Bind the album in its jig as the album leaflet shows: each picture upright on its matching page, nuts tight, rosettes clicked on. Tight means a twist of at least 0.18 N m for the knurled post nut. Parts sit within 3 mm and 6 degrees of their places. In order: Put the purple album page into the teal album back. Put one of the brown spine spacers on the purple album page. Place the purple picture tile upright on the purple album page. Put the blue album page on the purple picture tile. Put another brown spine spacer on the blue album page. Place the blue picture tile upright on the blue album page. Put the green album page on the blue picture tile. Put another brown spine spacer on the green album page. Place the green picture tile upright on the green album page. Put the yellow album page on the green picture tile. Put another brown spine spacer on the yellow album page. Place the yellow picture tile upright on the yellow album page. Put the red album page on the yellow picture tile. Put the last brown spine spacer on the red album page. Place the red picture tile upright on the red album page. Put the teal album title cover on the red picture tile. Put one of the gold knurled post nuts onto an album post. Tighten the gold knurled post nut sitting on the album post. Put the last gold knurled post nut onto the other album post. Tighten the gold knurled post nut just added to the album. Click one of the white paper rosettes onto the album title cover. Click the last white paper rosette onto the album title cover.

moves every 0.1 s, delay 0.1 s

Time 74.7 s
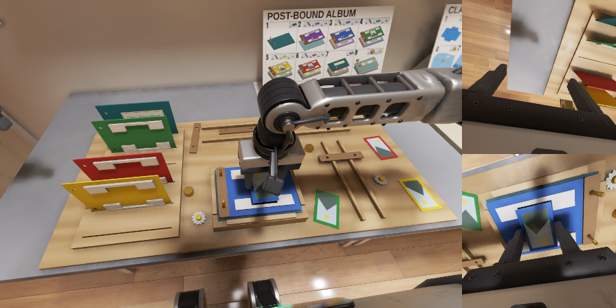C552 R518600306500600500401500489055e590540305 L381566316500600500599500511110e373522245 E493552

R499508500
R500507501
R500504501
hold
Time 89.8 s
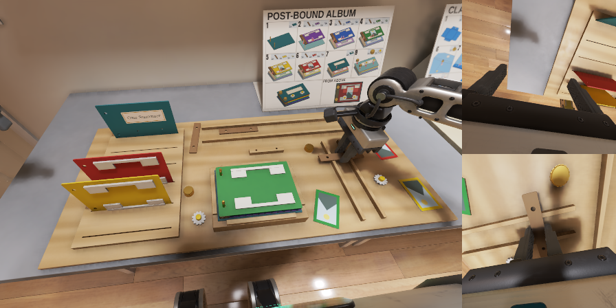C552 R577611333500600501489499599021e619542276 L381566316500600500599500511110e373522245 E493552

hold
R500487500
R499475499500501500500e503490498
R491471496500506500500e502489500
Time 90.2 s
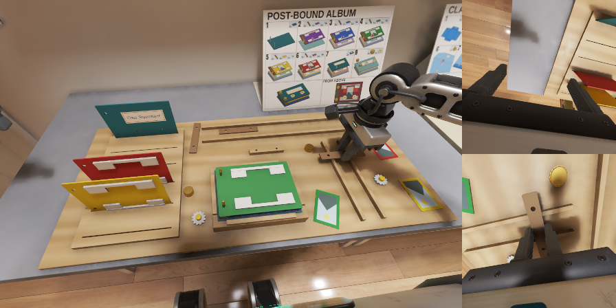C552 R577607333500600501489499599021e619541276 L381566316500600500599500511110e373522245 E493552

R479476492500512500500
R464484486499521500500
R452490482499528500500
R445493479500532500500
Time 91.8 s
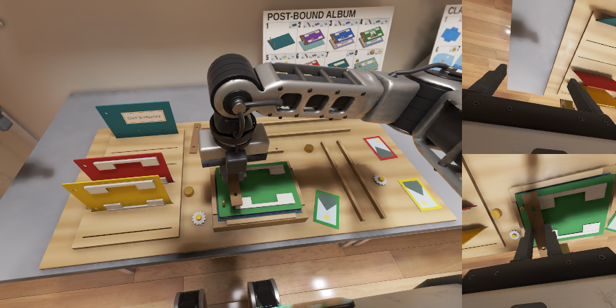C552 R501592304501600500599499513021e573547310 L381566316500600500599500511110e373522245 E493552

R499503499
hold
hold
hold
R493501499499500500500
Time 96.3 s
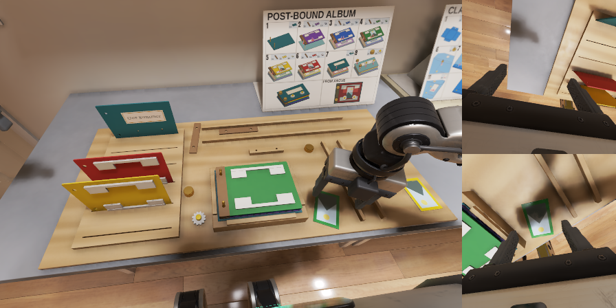C552 R558601297499600501595501467078e624539268 L381566316500600500599500511110e373522245 E493552

R499521499
R499524498
R499522499
R500517499
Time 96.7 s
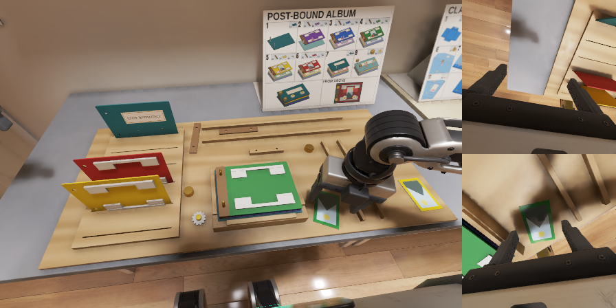C552 R558608297500600500595500468078e623541269 L381566316500600500599500511110e373522245 E493552

R500511499
R500505500
hold
hold
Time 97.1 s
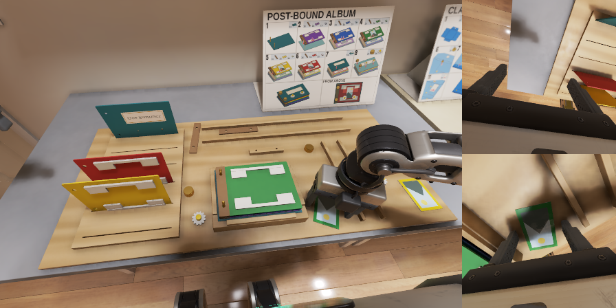C552 R558614297500600500595500467078e622543269 L381566316500600500599500511110e373522245 E493552

R500500500500500500460
R500500500500500500460
R500500500500500500460
R500500500500500500490
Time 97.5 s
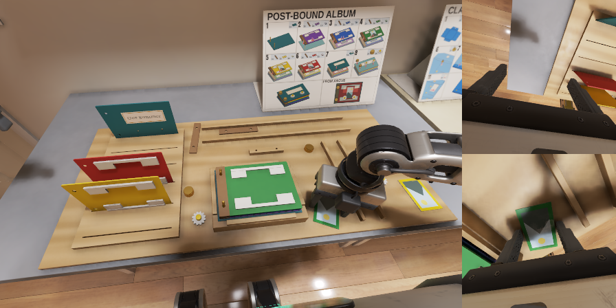C552 R558614297500600500595500467055e622543269 L381566316500600500599500511110e373522245 E493552

R500500500500500500490
R500500500500500500490
hold
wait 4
R500486500
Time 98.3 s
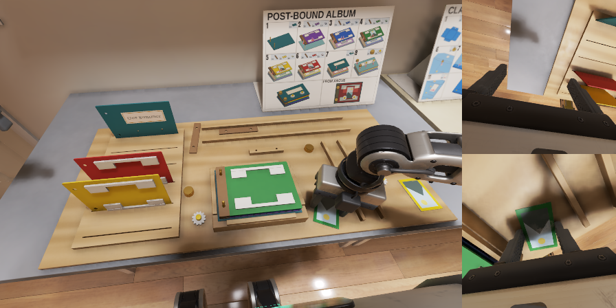C552 R558614297500600500595500467055e622543269 L381566316500600500599500511110e373522245 E493552

R500472500
R498463500500496500500
R496463501500491500500e500488504
R493476502500481499500e497493510
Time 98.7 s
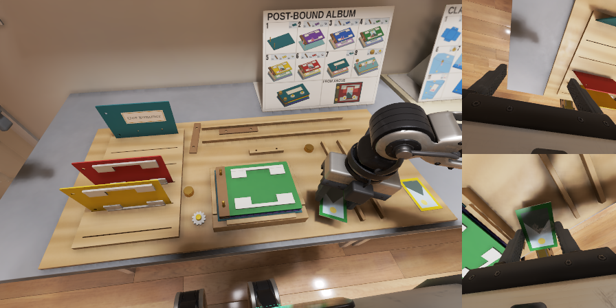C552 R557602297500600500596500471055e623540269 L381566316500600500599500511110e373522245 E493552

R490491502500472499500
R487499503499465500500
R485500504499462500500
R484499504500460500500
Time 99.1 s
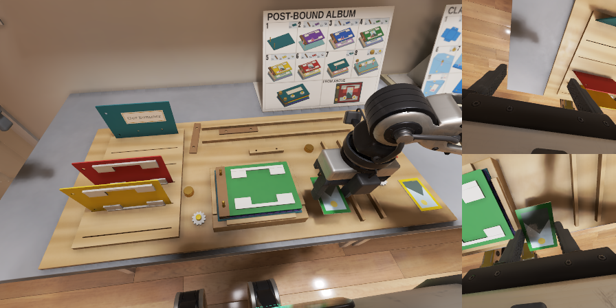C552 R552597298501600500599499515055e621540274 L381566316500600500599500511110e373522245 E493552

R484499504500460500500
R484499504500460500500
R485499503500459500500
R485499503500459500500e488500516
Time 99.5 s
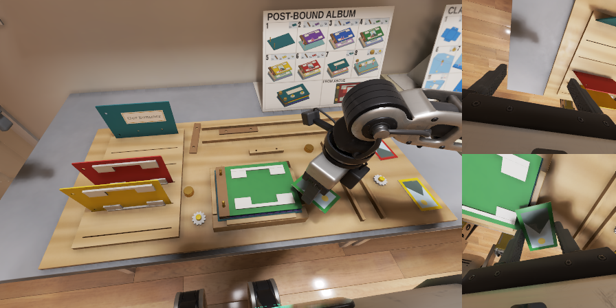C552 R545597300501600500572499569055e616542282 L381566316500600500599500511110e373522245 E493552

R484499504500459500500
R484499504499459500500
R484499503499460500500
R485499503500460501500
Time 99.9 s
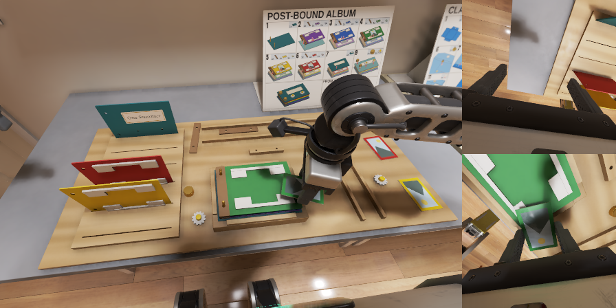C552 R539596301501600500519500598055e610543289 L381566316500600500599500511110e373522245 E493552

R485499503500459501500
R485499504500459500500
R484499504500459500500
R484499503500459500500e486496513
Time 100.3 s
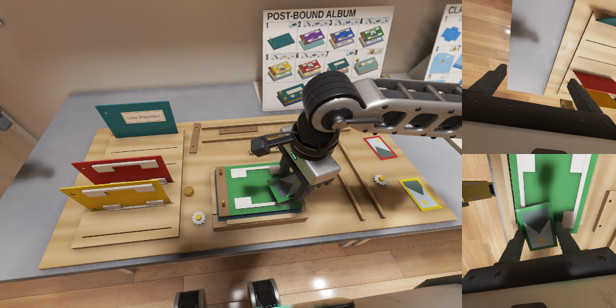C552 R532596303500600500459500591055e604543294 L381566316500600500599500511110e373522245 E493552

R485499503500460500500
R485499504500460500500
R485499504500460500500
R485499503500461500500
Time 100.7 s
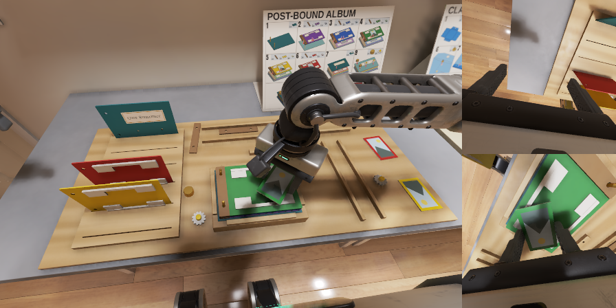C552 R525596304500600500414500551055e598542300 L381566316500600500599500511110e373522245 E493552

R486499503500463500500
R488499503500468500500
R490501502500475500500
R494507501500483500500
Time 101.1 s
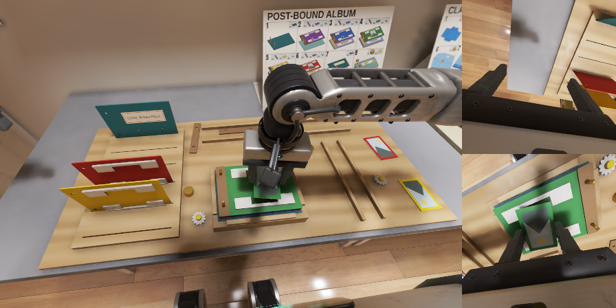C552 R520595306500600500400500502055e592542303 L381566316500600500599500511110e373522245 E493552

R497512501500490500500
R499509500
hold
R500500500500500500500
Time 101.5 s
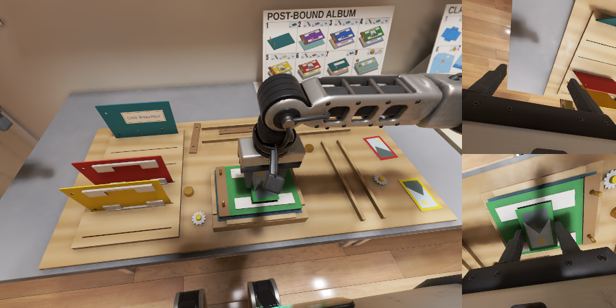C552 R518599306500600500401500489055e590543304 L381566316500600500599500511110e373522245 E493552

R500500500
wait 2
R499503500
R499507501499500500500
R499508501
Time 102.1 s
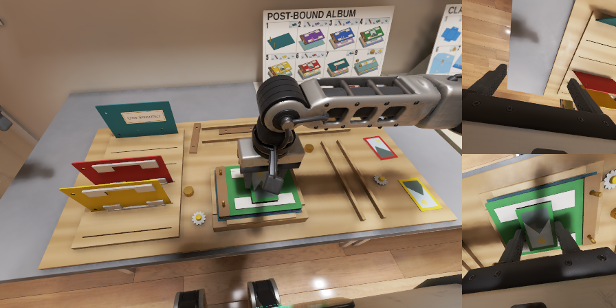C552 R518600306500600500401500489055e590544304 L381566316500600500599500511110e373522245 E493552

R500507500
hold
R500501500
hold
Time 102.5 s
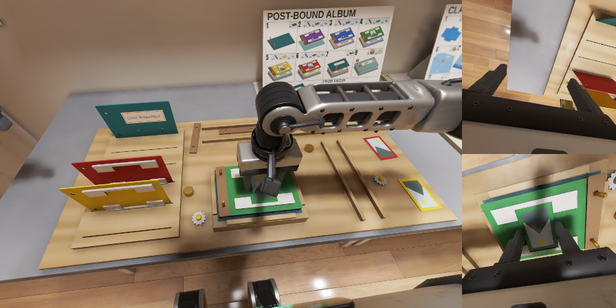C552 R518602306500600499401500489055e590545304 L381566316500600500599500511110e373522245 E493552

hold
hold
R500500500500500500510
R500500500500500500509
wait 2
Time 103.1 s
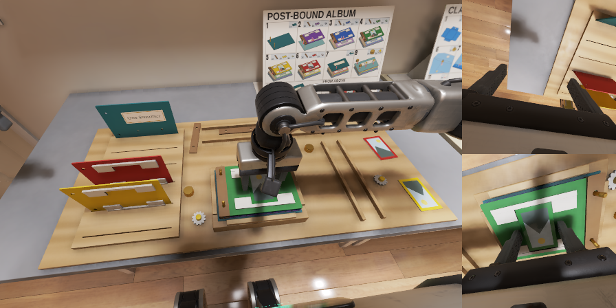C552 R518602306500600499401500489064e590545304 L381566316500600500599500511110e373522245 E493552

R500495500
R500487500
R500483500
R500484500
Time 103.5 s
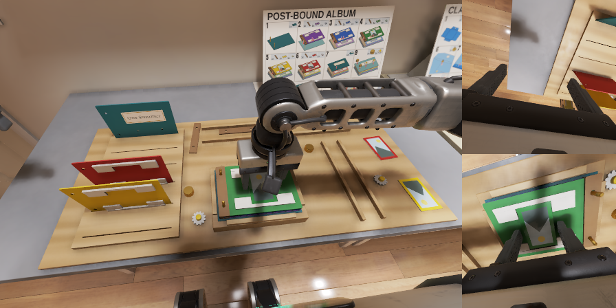C552 R518599306500600499401500489064e590544304 L381566316500600500599500511110e373522245 E493552

R500488500
R500495500
hold
hold
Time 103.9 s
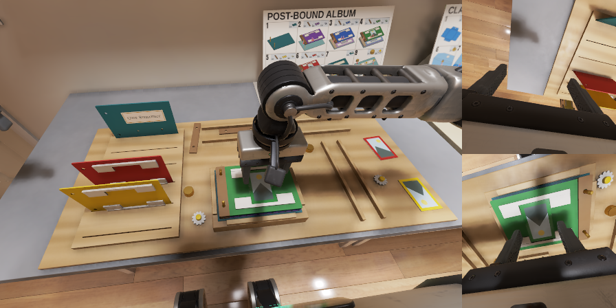C552 R518594306500600499401500489064e590541305 L381566316500600500599500511110e373522245 E493552

hold
R495499499498504502468
R490498497495508504500
R485497496492512506500
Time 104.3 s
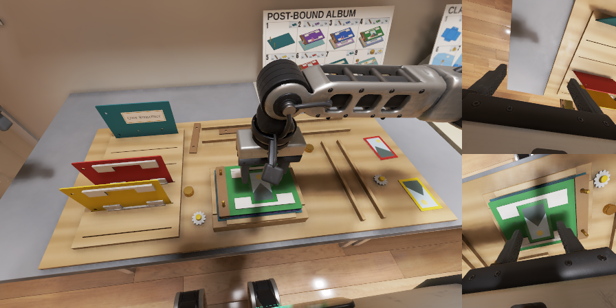C552 R516594306498600497400498493047e590542305 L381566316500600500599500511110e373522245 E493552

R480497495490517508500
R474495494488522510500
R470494493485525512500
R467493493484527513500
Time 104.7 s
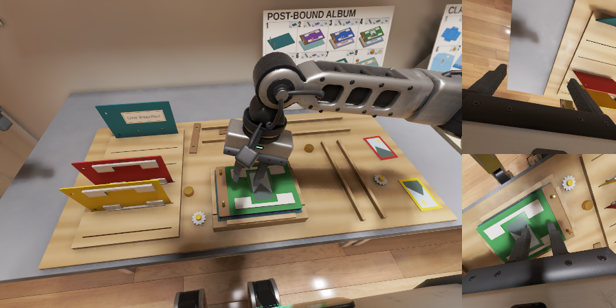C552 R507592303483597484403486522032e588545305 L381566316500600500599500511110e373522245 E493552

R465492493483529514500e499511497
R464491494483529515500e501513495
R464491495483529515500
R464491496482530514500
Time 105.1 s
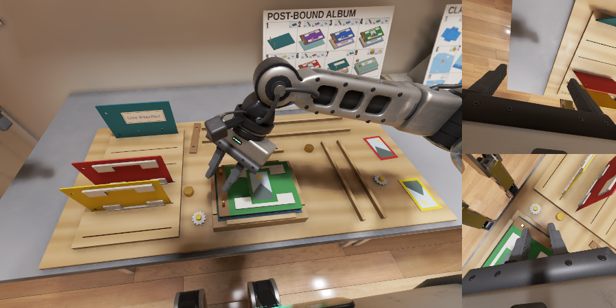C552 R491589301454585474426480564032e588550304 L381566316500600500599500511110e373522245 E493552

R465491496483529514500
R467491497484527514500
R470492498485525513500
R476493499488522510500
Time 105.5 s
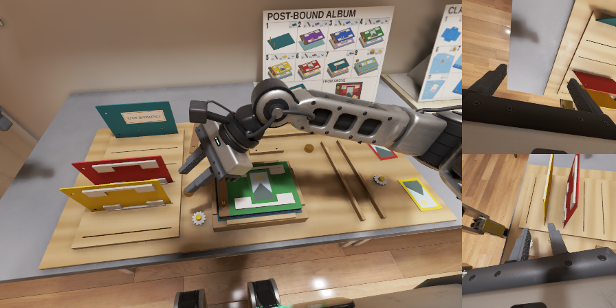C552 R477585299428566480464489592032e587559301 L381566316500600500599500511110e373522245 E493552

R481494498491517508500
R486495499493512506500
R491497500495508505500
R496499500
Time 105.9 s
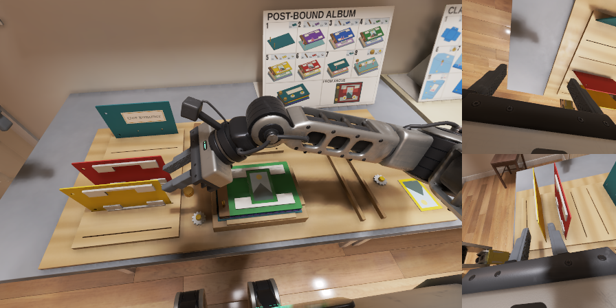C552 R469583299418556489487499599032e585565298 L381566316500600500599500511110e373522245 E493552

R499500500499501501500
hold
hold
R500500500
R498501500
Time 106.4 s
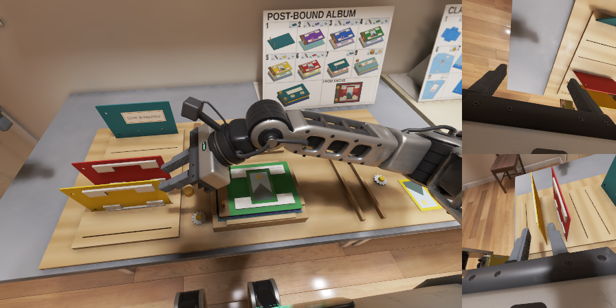C552 R468582299416554490489500599032e585566298 L381566316500600500599500511110e373522245 E493552

R491506499
R483512498500500499500
R479514497
R480513497
